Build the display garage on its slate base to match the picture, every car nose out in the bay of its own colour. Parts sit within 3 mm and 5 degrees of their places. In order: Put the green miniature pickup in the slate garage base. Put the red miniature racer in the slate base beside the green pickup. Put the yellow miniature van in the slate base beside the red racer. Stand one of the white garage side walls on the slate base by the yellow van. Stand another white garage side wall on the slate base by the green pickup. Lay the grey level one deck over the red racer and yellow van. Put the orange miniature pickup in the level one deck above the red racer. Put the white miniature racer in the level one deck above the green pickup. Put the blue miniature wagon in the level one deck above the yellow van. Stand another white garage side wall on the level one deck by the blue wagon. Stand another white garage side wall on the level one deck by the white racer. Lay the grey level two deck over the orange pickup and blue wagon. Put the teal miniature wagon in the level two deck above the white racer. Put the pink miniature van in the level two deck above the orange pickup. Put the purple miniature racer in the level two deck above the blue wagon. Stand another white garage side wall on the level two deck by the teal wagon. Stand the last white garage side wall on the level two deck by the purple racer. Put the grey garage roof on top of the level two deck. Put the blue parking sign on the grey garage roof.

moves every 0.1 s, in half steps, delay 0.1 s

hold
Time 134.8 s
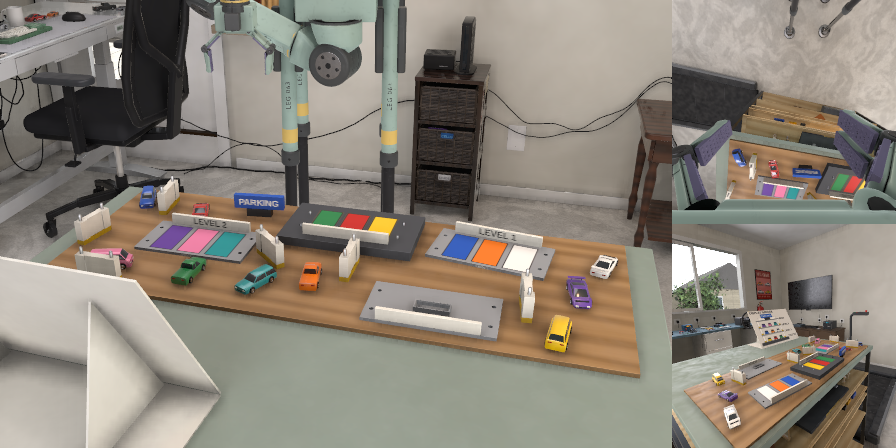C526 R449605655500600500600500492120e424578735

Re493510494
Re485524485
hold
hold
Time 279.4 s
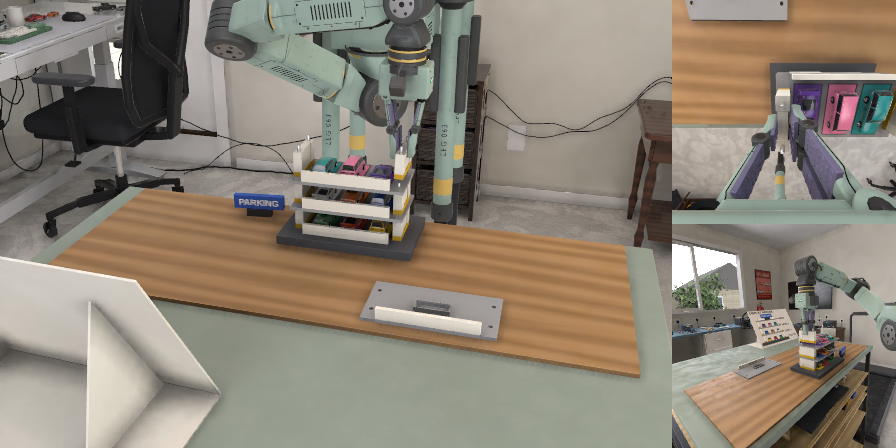C526 R531612552500600500404500529013e455570596

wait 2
R500502500499500498500
R500506500498500496500
R498508501498500495500
R498510501499500494500
R498510501
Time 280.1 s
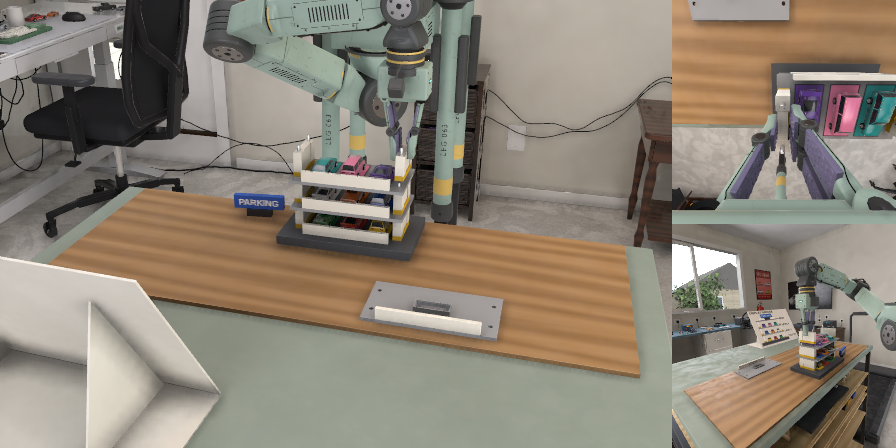C526 R531613552502600499404502529013e454571597

R500510500
R500510500
R500508500
R500506500
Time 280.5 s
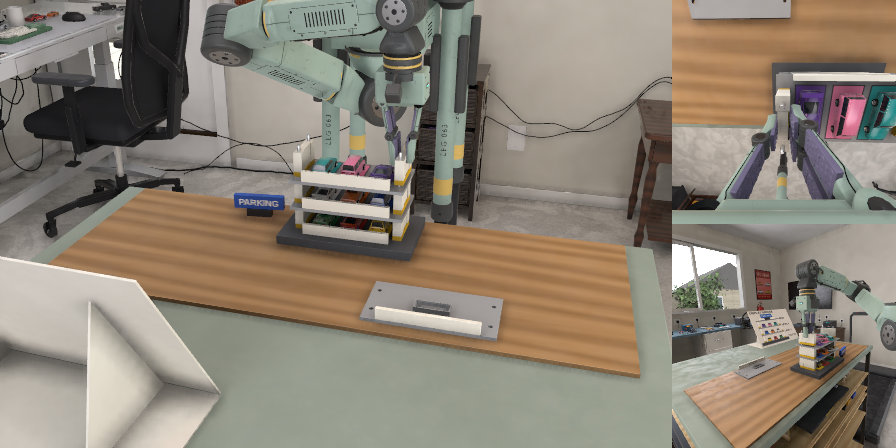C526 R531615552504600500404504529013e452573597

R500504500
hold
hold
R500502500500500500510
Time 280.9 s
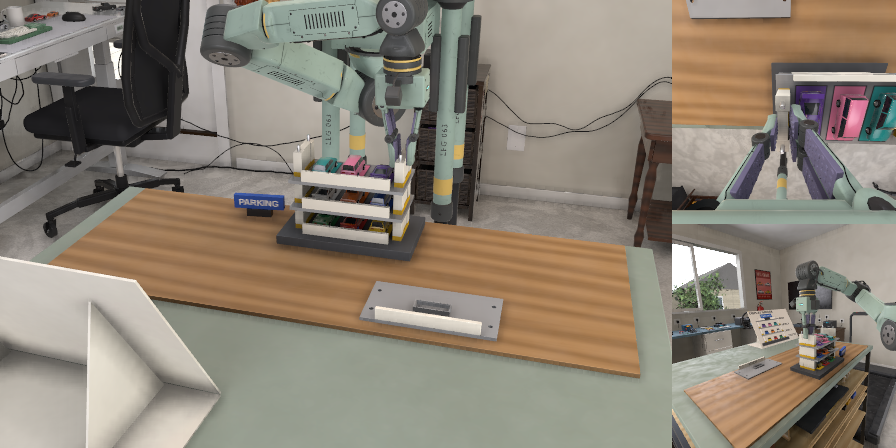C526 R531616552504600499404504529013e452573597

R500502500500500500509
hold
hold
hold
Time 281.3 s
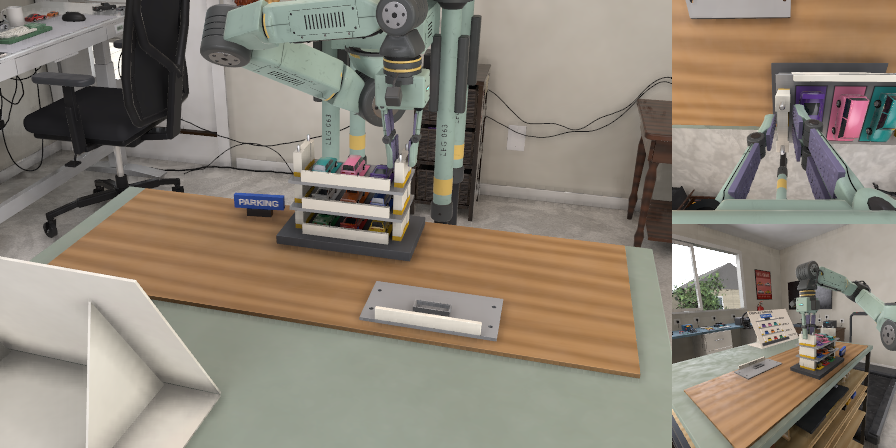C526 R531616552504600499404504529022e452574597

hold
R500486500
R500472500
R500460500
R500456496500502500500
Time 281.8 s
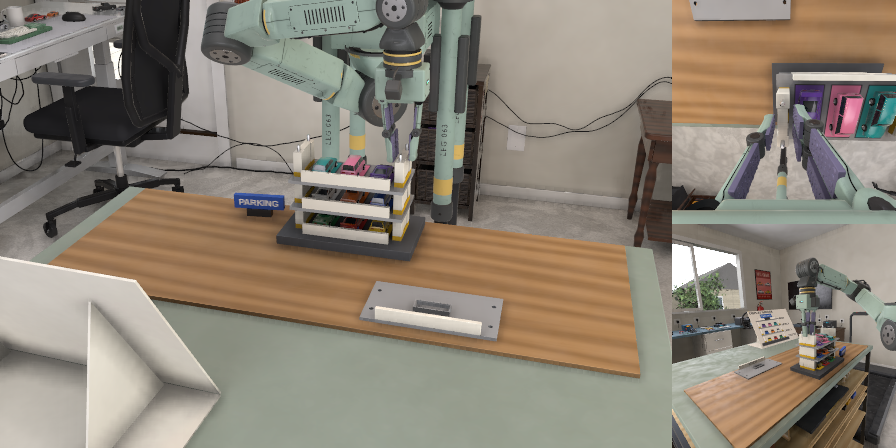C526 R531612552504600499404504529022e453572597

R500460480500512500500
R502468460501526502500e521490473
R504484430501544502500e527504451
R506498404501560502500e534512434
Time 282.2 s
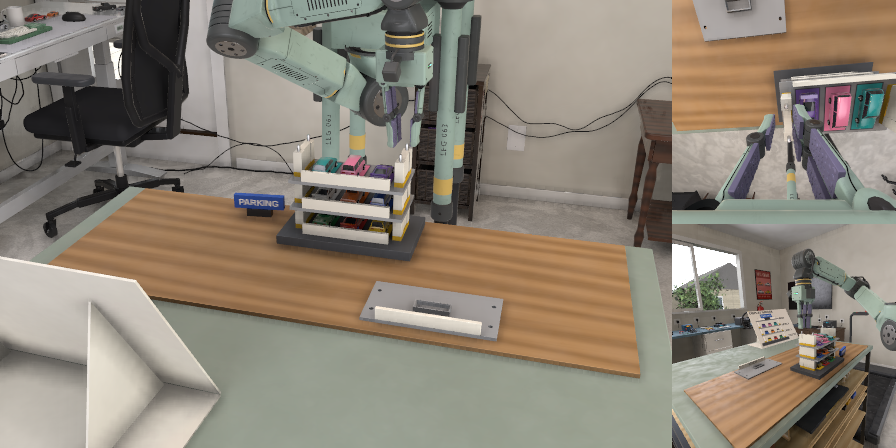C526 R531604544503600499411503545022e457569592

R506518384501574502500e543506435
R506536370501582502500e546520425
R507562363499586503500e548528426
R507584362499588503500e552528429
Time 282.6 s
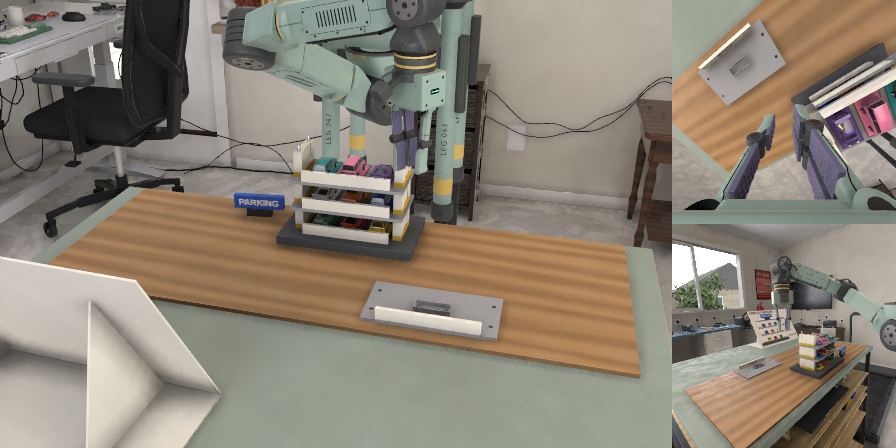C526 R533609522502600500443501582022e465572581

R507598363499588503500e556530434
R507606363498586501500e561540431
R506602379498576501500e559546437
R504590400498564501500
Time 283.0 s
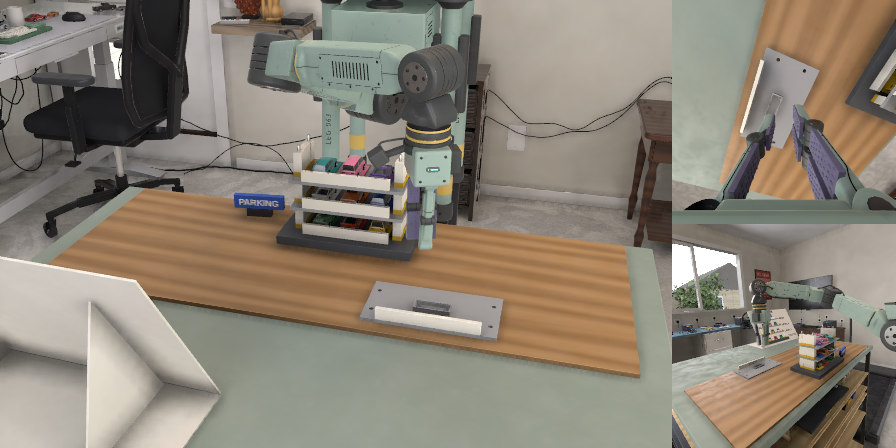C526 R534631491500600501505499600022e480581563

R504562430496546502500
R502538455496528502500
R499516478496514500500
hold
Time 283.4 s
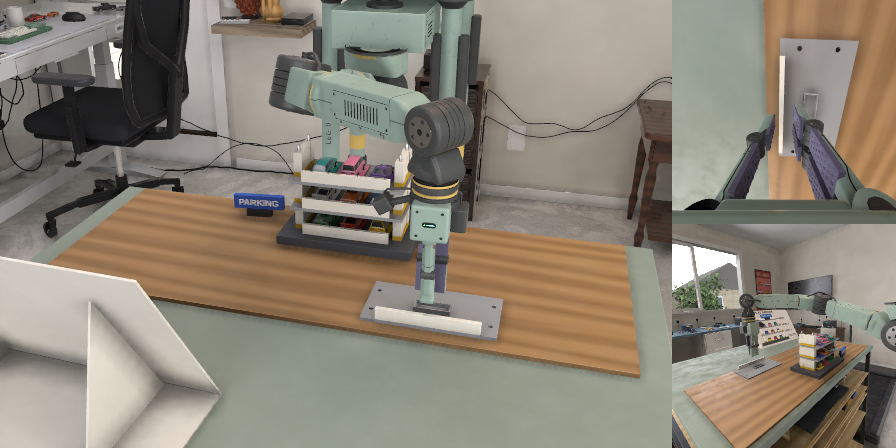C526 R535640481500600501528499596022e487586557

R500500500
hold
hold
hold
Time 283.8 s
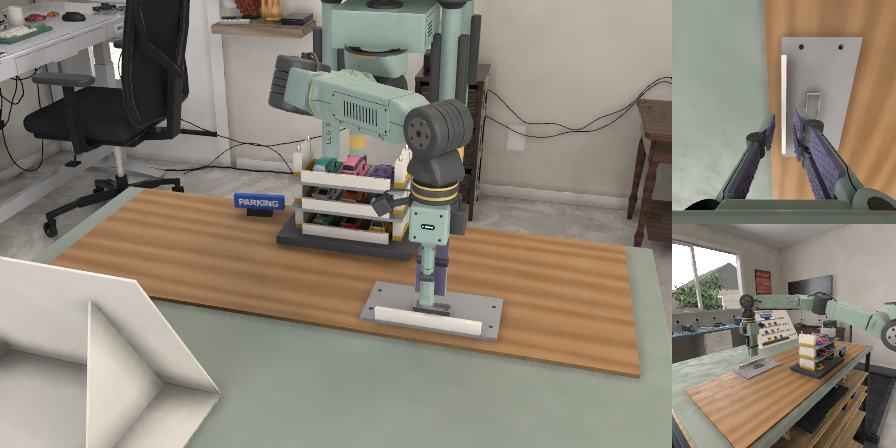C526 R535641481500600500529500596022e486586557

R500512500
R500524500
R502538499
R502542499
R502538499
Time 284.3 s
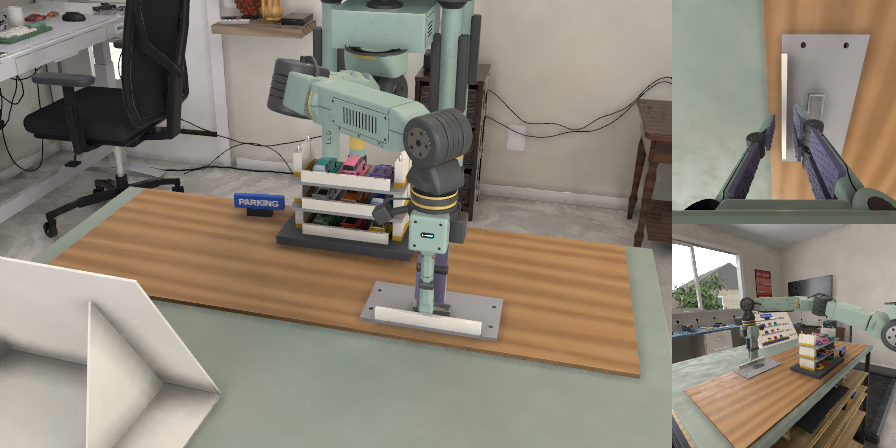C526 R535645481500600500529500596022e486588557

R500530500500500500478
R500520500
R500512500
hold
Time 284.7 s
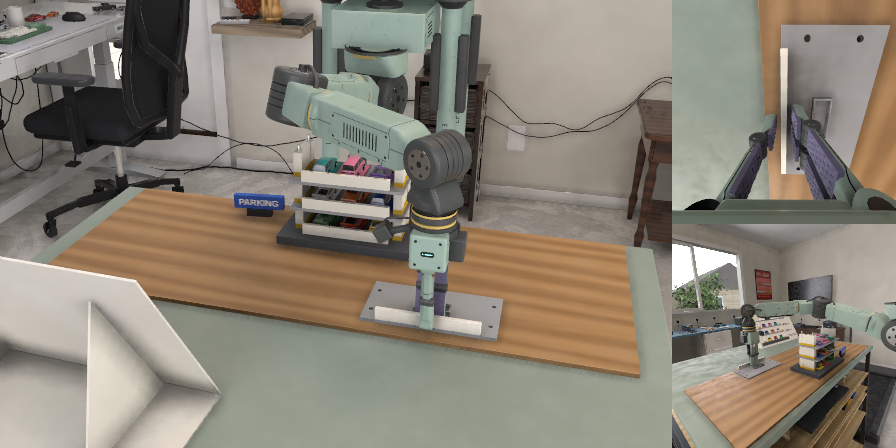C526 R535652481500600500529500596010e485591556

hold
hold
R500480500
R498454501
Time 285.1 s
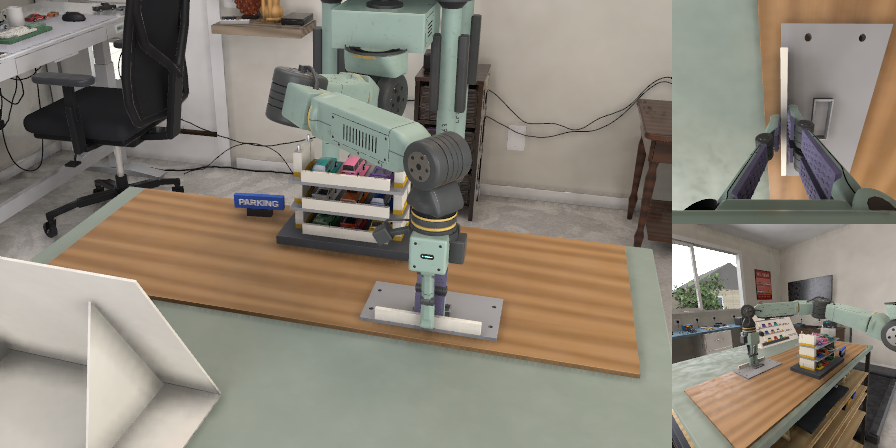C526 R535652481500600500529500596006e485591556

R496420511
R489398525
R480386544
R471386563
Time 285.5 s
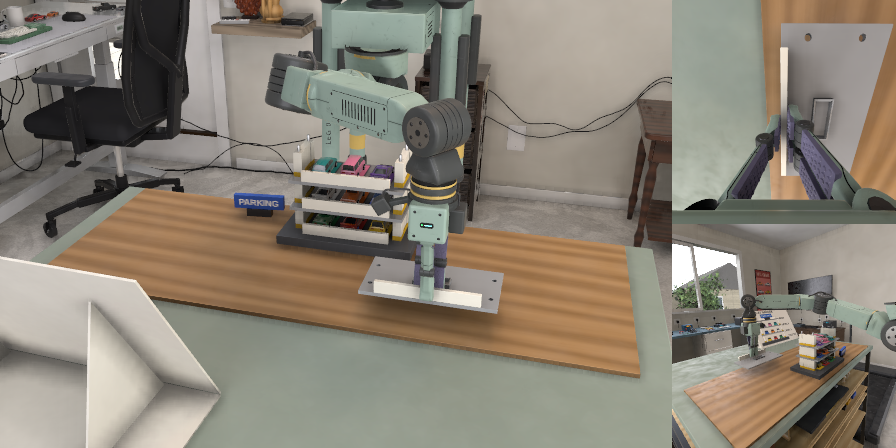C526 R534635484500600499529501596006e483581561

R460382588
R453386602
R450398610e436468574
R451418611e434490568
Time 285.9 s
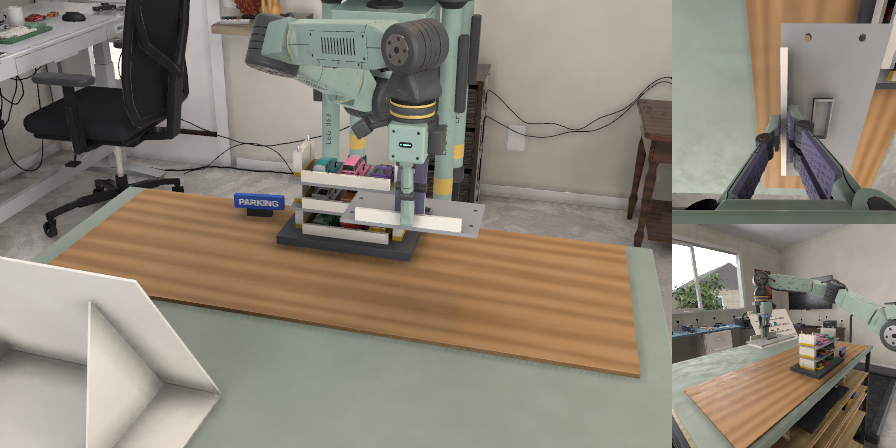C526 R525611502500600498529502596006e471569576

R448450610504500500500
R448478610
R450494614
R453502606
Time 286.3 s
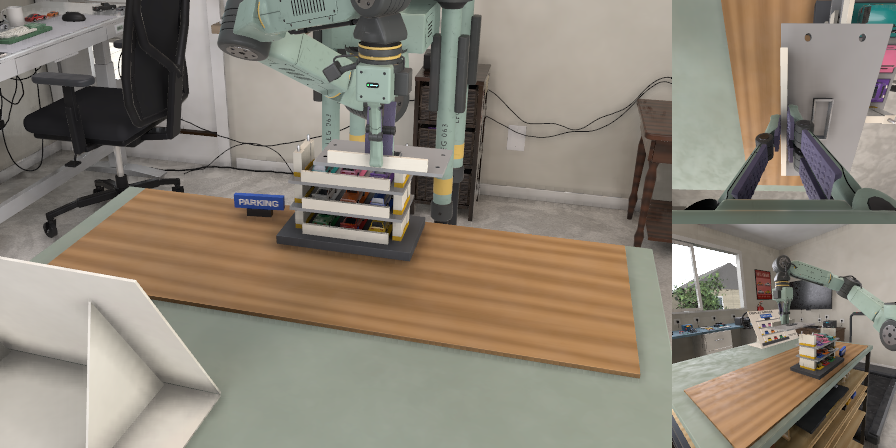C526 R515602525500600499529501596006e458568594

R457506596e449518577
R465506579e464508573
R475506557e478500558
R483504536
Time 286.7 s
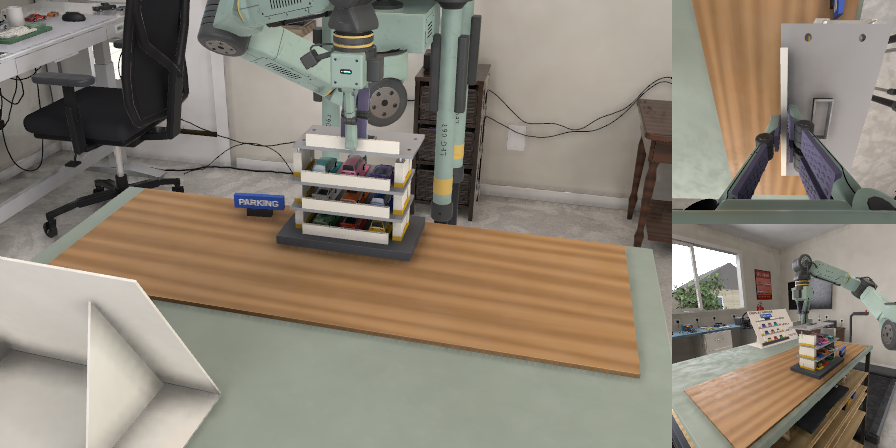C526 R507603543500600499529501596006e450569609

R494502516
hold
hold
hold
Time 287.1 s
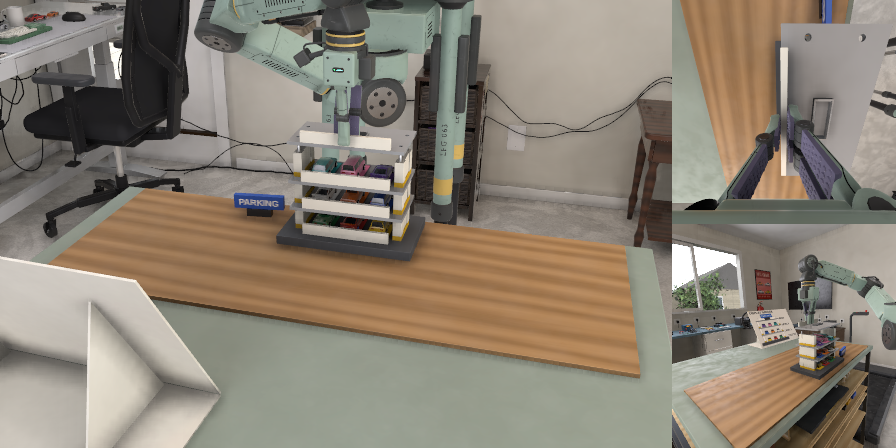C526 R506604546500600500529500596006e449569611

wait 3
R498502501
R497506499
R499510498
R502514499
R502514499
